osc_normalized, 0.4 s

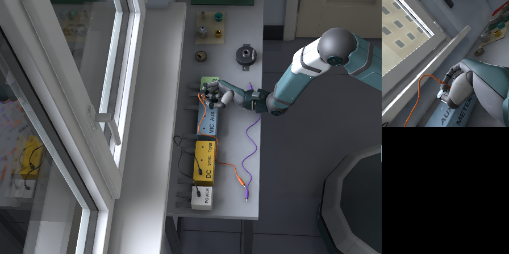R 717 28 64, 80 59 -7, 59 -80 -3, 0, tips 19 37 105, 20 55 107, 7 45 63. Camera 399 1032 1766, 17 -46 -87, -97 -22 -7

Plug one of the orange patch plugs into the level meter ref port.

[-0.012, 0.003, -0.028, 0.000, 0.000, 0.000, 1.00, 0.000, 0.000, 0.000, 0.000, 0.000, 0.000, 0.000, 0.000, 0.000]
